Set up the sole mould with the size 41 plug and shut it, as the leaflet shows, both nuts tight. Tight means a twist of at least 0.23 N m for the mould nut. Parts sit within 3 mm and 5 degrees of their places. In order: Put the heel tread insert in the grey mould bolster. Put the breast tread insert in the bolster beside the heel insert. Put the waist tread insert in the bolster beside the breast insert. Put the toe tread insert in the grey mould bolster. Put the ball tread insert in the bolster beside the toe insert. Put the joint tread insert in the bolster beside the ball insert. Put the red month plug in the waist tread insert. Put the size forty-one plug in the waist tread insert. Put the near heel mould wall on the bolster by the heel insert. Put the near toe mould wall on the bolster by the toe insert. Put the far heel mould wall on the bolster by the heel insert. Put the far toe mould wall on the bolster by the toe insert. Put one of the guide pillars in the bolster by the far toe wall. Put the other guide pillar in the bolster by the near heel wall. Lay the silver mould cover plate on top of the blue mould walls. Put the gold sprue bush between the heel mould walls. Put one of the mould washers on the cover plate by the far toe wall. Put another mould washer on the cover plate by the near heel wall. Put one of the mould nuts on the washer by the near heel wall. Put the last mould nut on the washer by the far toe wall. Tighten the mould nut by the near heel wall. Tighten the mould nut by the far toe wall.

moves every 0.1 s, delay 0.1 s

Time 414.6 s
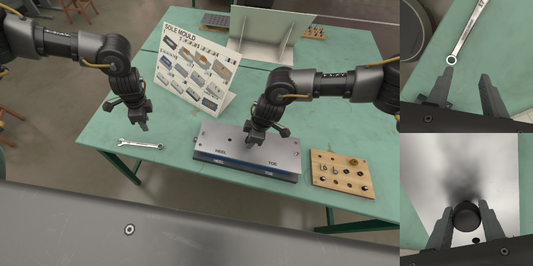C558 R549659337496600501476500403035e602561317 L448644347500600500485500599038e397546333 E509559

hold
hold
R500500499
hold
hold
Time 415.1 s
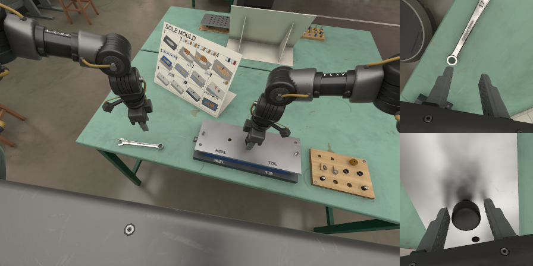C558 R549659338496600502476500403050e602561317 L449644347500600500485500599038e397546334 E509559

hold
hold
hold
hold
R501501501
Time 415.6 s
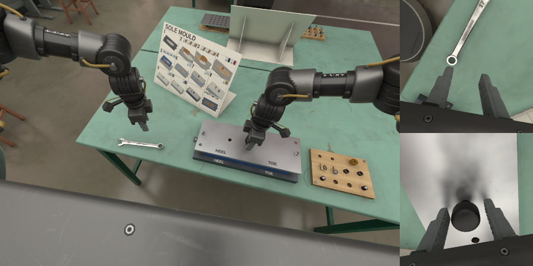C558 R549659338496600501476500403050e602561317 L449644347500600500485500599038e397546334 E509559

hold
hold
hold
R500491500
R500481500500500500492
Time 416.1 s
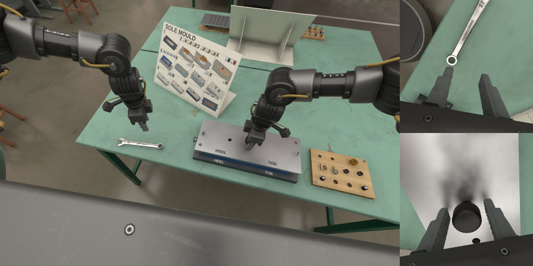C558 R550658338496600501476500403050e602560317 L449644347500600500485500599038e397546334 E509559

R500470500e503477501
R503466499e504473501
R513474498
R525489495
R540500494500500499500
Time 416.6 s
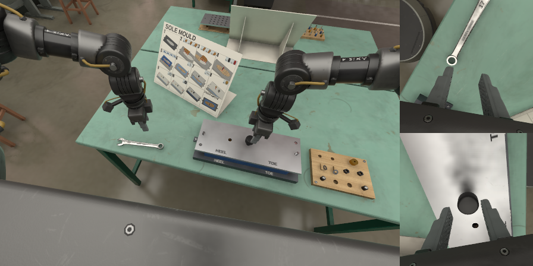C558 R555646337496600502476501403042e608551315 L449644347500600500485500599038e398546334 E509559

R553504492
R560505491499500499500
R560505490
R560505491e539497469
R560505491500500499500e536496468
